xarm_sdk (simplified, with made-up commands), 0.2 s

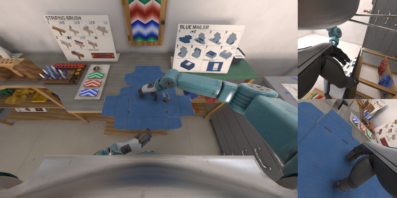R 472 4 20, 5 0 -100, 30 96 2, 71, tips 15 4 124, 21 90 126, 4 90 125. L 249 25 10, 68 -48 -56, 2 77 -64, 50, tips 15 -15 124, 21 -80 125, 4 -82 125. Base. Head 0 57. Camera 128 0 539, 54 0 -84, 0 -100 0
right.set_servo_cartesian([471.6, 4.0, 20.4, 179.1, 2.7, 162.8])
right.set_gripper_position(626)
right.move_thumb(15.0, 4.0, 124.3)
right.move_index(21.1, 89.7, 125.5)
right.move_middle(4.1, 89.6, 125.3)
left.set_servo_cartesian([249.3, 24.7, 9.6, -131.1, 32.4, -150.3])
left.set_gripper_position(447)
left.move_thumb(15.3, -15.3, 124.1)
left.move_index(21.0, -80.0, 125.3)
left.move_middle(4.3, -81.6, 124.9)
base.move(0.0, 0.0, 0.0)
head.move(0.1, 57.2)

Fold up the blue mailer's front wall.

right.set_servo_cartesian([471.6, 4.0, 6.7, 179.0, 2.8, 162.7])
right.set_gripper_position(640)
right.move_thumb(15.2, 3.0, 124.2)
right.move_index(21.1, 90.4, 125.5)
right.move_middle(4.1, 90.3, 125.3)
left.set_servo_cartesian([274.5, 13.9, 0.9, -131.4, 32.4, -150.5])
left.set_gripper_position(400)
left.move_thumb(15.2, -16.5, 123.9)
left.move_middle(4.3, -80.0, 125.3)
base.move(0.0, -0.1, 0.0)
head.move(0.2, 57.2)
